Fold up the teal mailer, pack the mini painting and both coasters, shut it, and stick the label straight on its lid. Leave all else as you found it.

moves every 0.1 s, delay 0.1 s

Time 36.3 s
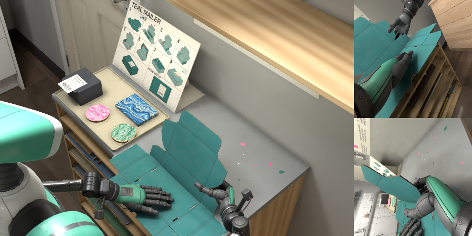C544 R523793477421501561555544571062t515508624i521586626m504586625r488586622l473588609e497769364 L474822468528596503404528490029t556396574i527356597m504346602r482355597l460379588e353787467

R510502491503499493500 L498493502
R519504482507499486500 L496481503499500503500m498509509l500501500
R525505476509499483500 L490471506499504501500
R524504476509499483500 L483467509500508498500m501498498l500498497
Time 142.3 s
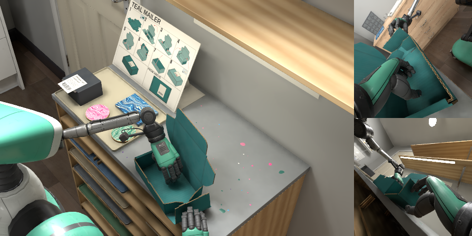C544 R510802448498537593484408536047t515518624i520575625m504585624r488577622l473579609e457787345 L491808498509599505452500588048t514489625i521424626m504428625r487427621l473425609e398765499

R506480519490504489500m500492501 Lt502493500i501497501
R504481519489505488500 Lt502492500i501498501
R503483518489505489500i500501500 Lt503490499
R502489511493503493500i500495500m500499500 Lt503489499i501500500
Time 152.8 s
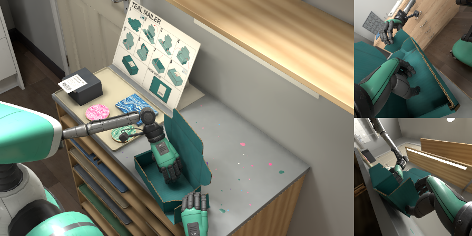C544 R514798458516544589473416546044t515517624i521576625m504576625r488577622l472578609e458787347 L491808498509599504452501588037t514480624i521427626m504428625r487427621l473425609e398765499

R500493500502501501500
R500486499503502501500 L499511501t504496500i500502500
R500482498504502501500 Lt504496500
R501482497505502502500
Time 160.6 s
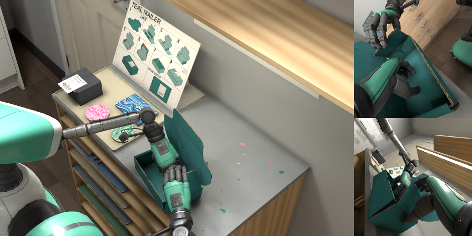C544 R501791473515557581467425558090t514487622i521590625m504592626r488591621l472593608e469784345 L491808498509599504451501587037t515479624i521426626m504428625r487427621l473425609e398765499

R502504500i500495500m500495500r500495500l500493501
R502504499i500496500m500495500r500496500l500495500 Li500497501
R502504499t501509503i500496500m500500499r500495500l500496500
R502504500499500500500
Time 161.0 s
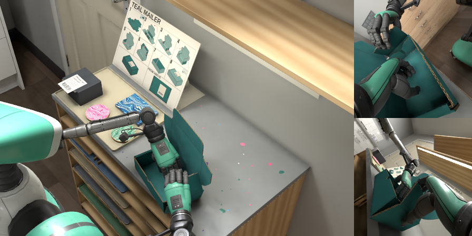C544 R501792472515557581467425558082t514485622i521582625m504583626r488583621l473583610e468784345 L491808498509599505451500587037t514479624i521426625m504428625r487427621l473425609e398765499

R502504500t501510503i500497500m500499500r500496500l500497500 Lt501501500i500497501
R502504500t501508502i500497500m500498500r500496500l500497500
R502503500t501508502i500496500m500497500r500496500l500496500 Li500498501
Ri500497500m500497500r500497500l500501500
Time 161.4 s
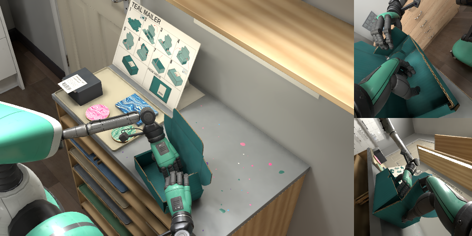C544 R501794471515557580467426559072t514493624i521579625m504581625r488578621l473580609e468784345 L491808498509599504452501588037t514480624i521427625m504428625r487427621l473425609e398765499

Rt501507502i500497500m500497500r500497500 Lt502500501
Rl500501500
R501501503
R499498506
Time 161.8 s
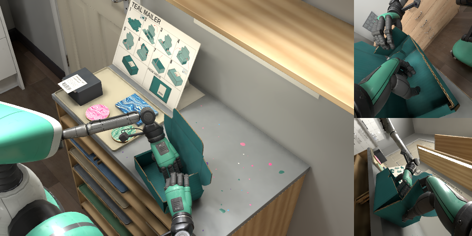C544 R502794471516557580467426559068t514494625i521576625m504577625r488574621l473581609e468784344 L491808498509599504452501588037t514480624i521427626m504428625r487427621l473425609e398765499

R498495509
R499488508 Lt502499500
R501482504t501508502
R503477501i500499500m500499500r500499500e515491494
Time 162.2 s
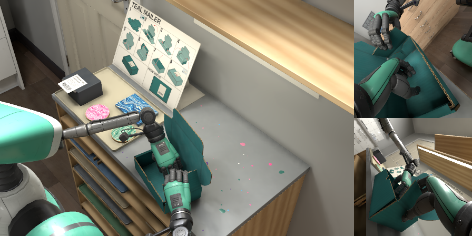C544 R501791473516558580467426559068t514493625i521575625m504577625r488574621l472581609e469783345 L491808498509599504452501588037t515480625i521427626m504428625r487427621l473425609e398765499

R504478497t501507501e515490492 Li500498500
R509483490502500500500r500503500e505494490
R513490482503501501500t501504500i500498500m500499500 Li500499500
R518497474505501502500t500505500i500497499m500498500
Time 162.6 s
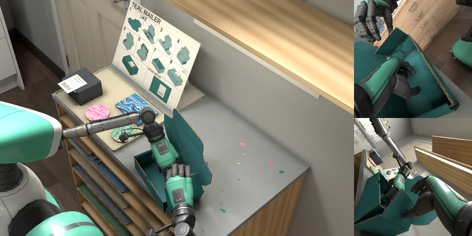C544 R503782470516556581467425558060t515500626i521574625m504576625r488574621l472581609e474780342 L491808498509599504452501588037t515479624i521426625m504428625r487427621l473425609e398765499

R521501469506501502500t500506500i500496499m500497499 Lt502499500
R523504466506501503500t500507500
R523505466506502503500t500506500i500498500m500498500 Li500500501
R521508469508503503500t500492498i500506501m500502501l500498500
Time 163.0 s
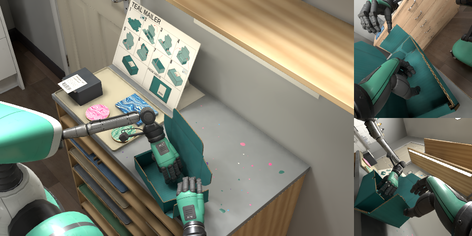C544 R511782457515550585471420552049t515508626i521570624m504574624r488576621l472581609e466781337 L491808498509599504452501588037t515479624i521426625m504428625r487427621l473425609e398765499

R519513473510503503500t500496498
R516518479511504503500t500502499e477509511
R510515488508503502500t500511499 Lt503498501
Rt500506500i500498500 Li500501500
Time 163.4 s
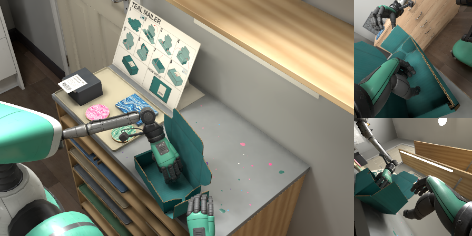C544 R518786446518538591476412542054t515507624i521576625m504576625r488576621l473579609e457785339 L491808498509599504452501588037t515480624i521427626m504428625r487427621l473425609e398765499

Rt501522498i500489498m500495499 Li500501500
Rt500503500i501500500m500501500
Rt500508499i500499500m500499500 L501501501500500500500t503498500
R501501501500500500500t501520495i500494499m500496499
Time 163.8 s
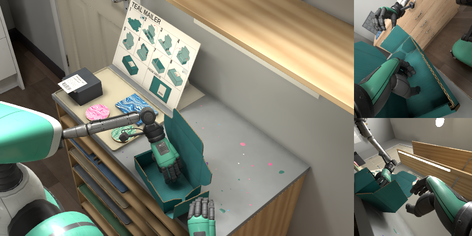C544 R518787446518537591477412541037t516521624i521572625m504574625r488576621l473579609e455785340 L491808498509599505452500588037t515479625i521427626m504428625r487427621l473425609e398765499

Rt503537487i499482495m500491497 Li500501499
Rt504536486i500482495m500490497 Lt500499499
Rt503520491 Lt499500499
Rt498471510i501514504m500507503r500497500l500496500 Lt498500499i500499500
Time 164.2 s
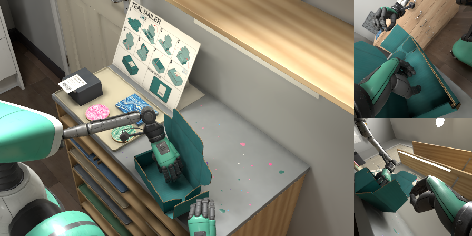C544 R519787446518537591477412540000t518551614i521559622m504565622r488576621l473579609e455785340 L492808498509599505452500588035t517478625i521428625m504428625r487427621l473425609e398765499

Rt497466510i500517503m500512503r499500500l500499500
Lt498500500
Rr500502500l500502500
Rt500495500
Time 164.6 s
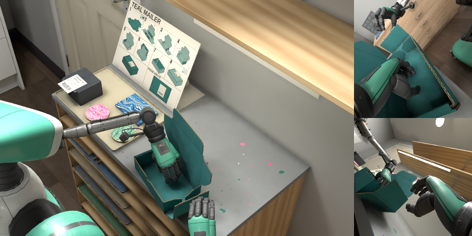C544 R519787446518537591477412540040t515520624i521575625m504576625r487576621l473578609e455785340 L491808498509599505452500588035t516478624i521428625m504428625r487427621l473425609e398765499

R500503499501500500500
R501514498504502502500
R501522496506503503500 Lt498501500
R500518497 Lt498501500
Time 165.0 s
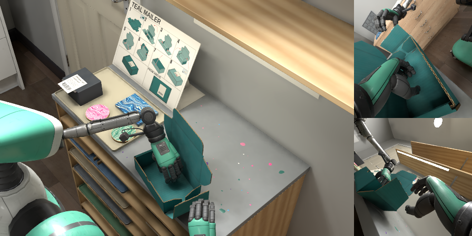C544 R519791445519534592479410538044t515518624i521576625m504576625r488577621l473579609e454786342 L491808498509599505452500588035t515478624i521428625m504428625r487427621l473425609e398765499

R500507499501501501500 Lt498501501
Lt499501501
hold
hold
Lt500501500
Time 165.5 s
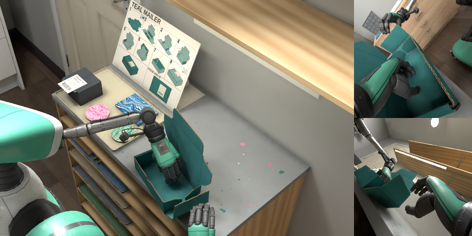C544 R519794445520532593481409536044t515518624i521576625m504576625r488577621l473579609e451787344 L491808498509599505452500588036t514479625i521427625m504428625r487427621l473425609e398765499

R500499499
hold
Lt500501500
Lt501501500
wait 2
R497505504502502500500
R491512510505504501500
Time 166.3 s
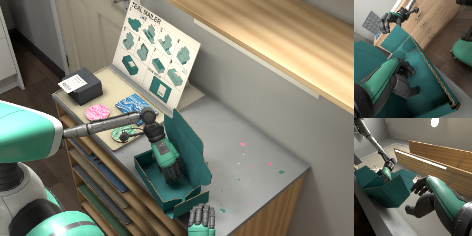C544 R519793445520532592481409536044t515518624i521576625m504576625r488577621l473579609e451787344 L492808498509599505452500588036t515479624i521427625m504428625r487427621l473425609e398765499

R487514516506504501500
R488510519504503501500 Lt501501500
R489504521e495503512
R489501521501500500500e498502509
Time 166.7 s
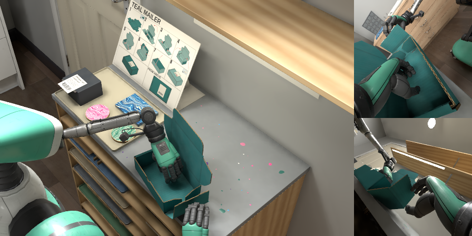C544 R515798450524526593483406531044t515518624i521576625m504576625r488577621l473579609e445789351 L492808498509599505452500588036t515479624i521427625m504428625r487427621l473425609e398765499

R490498520499499499500e503500503
R492496519496499499500e509499496
R493495518493498498500e514498491
R492496517492497497500e514498492
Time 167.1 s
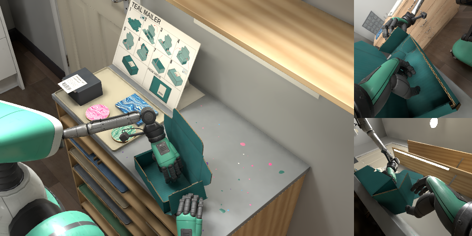C544 R511797458524528593483407532044t515518624i521576625m504576625r488577621l473579609e446790352 L492808498509599505452500588036t515479624i521427625m504428625r487427621l473425609e398765499

R493496516492497497500i500499501e512498496
R494496515490497497500e513497496 Lt502501500
R495496514488497496500e520495492
R496497512486496495500
